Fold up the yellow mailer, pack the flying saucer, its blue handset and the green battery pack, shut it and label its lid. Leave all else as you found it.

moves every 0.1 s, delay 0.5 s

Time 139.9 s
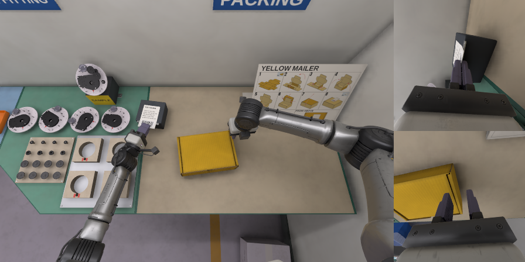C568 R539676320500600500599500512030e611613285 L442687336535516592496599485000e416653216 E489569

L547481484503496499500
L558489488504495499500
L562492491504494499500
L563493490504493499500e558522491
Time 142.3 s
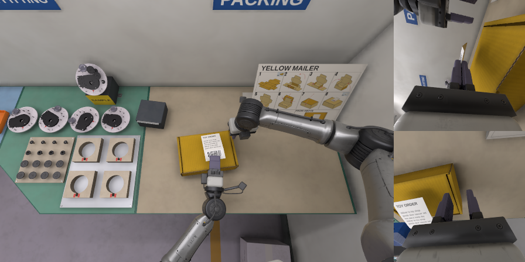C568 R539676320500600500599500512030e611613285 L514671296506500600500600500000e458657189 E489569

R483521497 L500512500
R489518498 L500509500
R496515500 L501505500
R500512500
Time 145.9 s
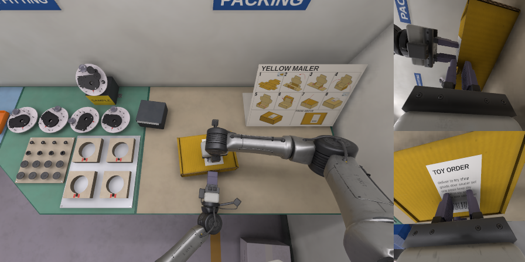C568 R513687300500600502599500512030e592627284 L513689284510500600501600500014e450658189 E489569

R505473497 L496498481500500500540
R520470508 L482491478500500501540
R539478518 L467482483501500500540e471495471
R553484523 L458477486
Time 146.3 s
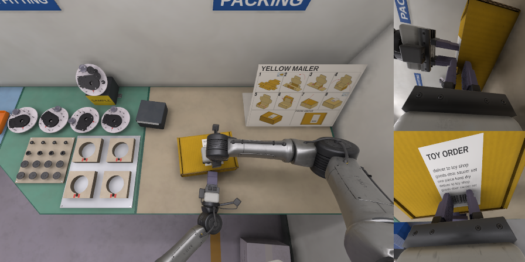C568 R514688297500600502599500512030e593628283 L513689284510500600501600500014e450658189 E489569

R557486523 L455475486500500500500
R558487524e544467489 L453473486
R553488523 L455475488
R533492515 L472484493
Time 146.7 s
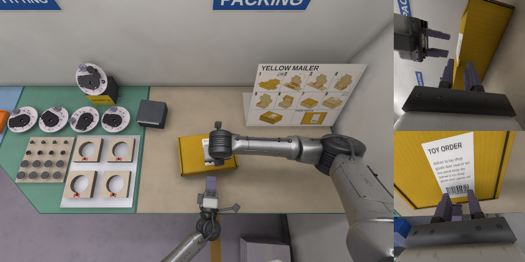C568 R517679297501600501599499512038e597624285 L510687278509500600500600500028e446657183 E489569

R511497505
R501500500500500500500
hold
hold
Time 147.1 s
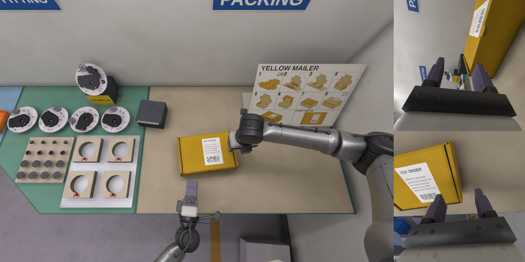C568 R541673307501600500599499512060e617611281 L491676272510500600500600500059e430653170 E489569

hold
hold
hold
hold
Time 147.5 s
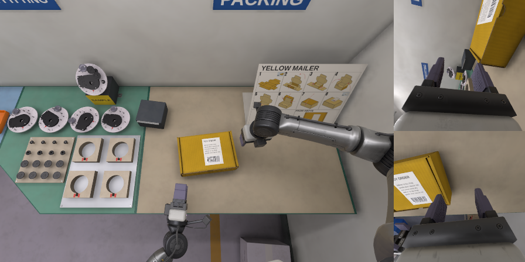C568 R550671311500600500599500512060e623606279 L483672270510500600500600500059e424651167 E489569

hold
hold
hold
hold
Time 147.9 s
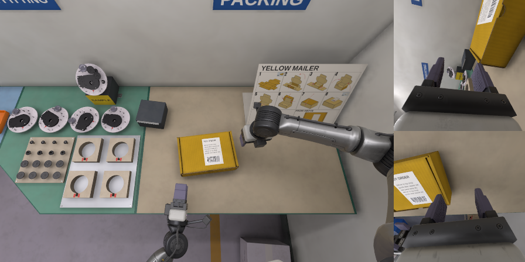C568 R550671311500600500599500512060e623607279 L484672270509500600500600500059e424651167 E489569

hold
hold
hold
hold
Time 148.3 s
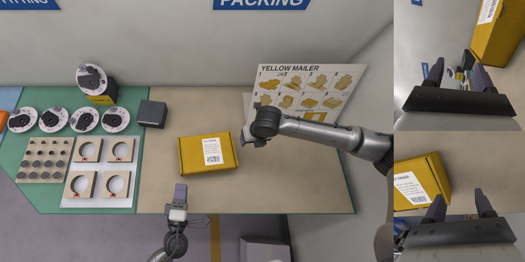C568 R550671311500600500599500512060e622607279 L484672270509500600500600500059e424651167 E489569

done
